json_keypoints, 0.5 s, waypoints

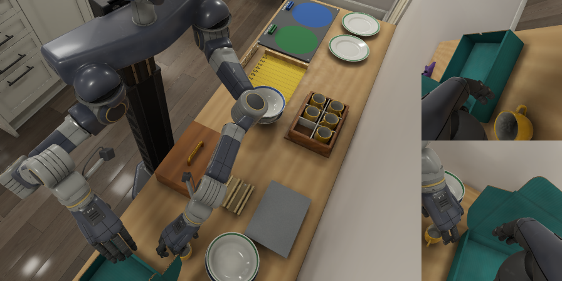R 377 -403 1127, 0 0 -100, 100 0 0, 96, tips 15 -12 123, 21 106 124, 4 106 125, -13 107 122, -28 104 102. L 464 -294 956, 19 -5 -98, 29 96 0, 83, tips 15 3 125, 24 -95 125, 6 -96 126, -10 -40 66, -21 -39 60. Base. Camera 690 -391 1877, -38 38 -84, 70 72 0
{"right": {"points": [377.0, -403.1, 1247.2, 318.7, -402.7, 1127.3, 434.7, -402.8, 1127.0], "thumb": [14.9, -12.0, 123.1], "index": [21.1, 105.6, 124.2], "middle": [3.9, 106.3, 125.3], "ring": [-12.6, 106.7, 121.6], "little": [-28.1, 104.4, 102.2]}, "left": {"points": [441.2, -287.4, 1073.4, 478.3, -244.2, 955.9, 448.8, -343.1, 955.5], "thumb": [14.7, 2.7, 124.7], "index": [24.0, -95.4, 125.5], "middle": [6.4, -95.5, 125.6], "ring": [-9.6, -39.9, 65.9], "little": [-21.2, -38.9, 59.6]}, "base": [0.0, 0.0, 0.000]}

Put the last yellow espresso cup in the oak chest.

{"right": {"points": [377.2, -402.1, 1247.3, 318.9, -402.0, 1127.5, 434.9, -402.0, 1127.2]}, "left": {"points": [444.9, -288.1, 1071.3, 482.0, -248.0, 953.7, 453.6, -342.0, 953.7], "thumb": [14.7, -0.3, 124.7], "index": [24.0, -91.4, 125.5], "middle": [6.4, -91.5, 125.6], "ring": [-9.7, -39.9, 65.8], "little": [-21.0, -38.8, 59.7]}, "base": [0.2, 0.0, 0.000]}
